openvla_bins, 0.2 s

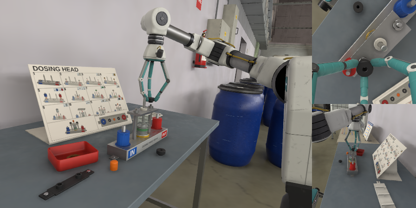R -19 -22 817, -8 98 20, -95 -13 27, 26, tips 0 -18 199, 17 10 199, -17 10 199. Base. Camera 308, 9 -98 -19

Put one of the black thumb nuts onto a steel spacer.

129 129 128 128 128 128 16 128 128 128 128 128 128 128 128 128 128 128 128
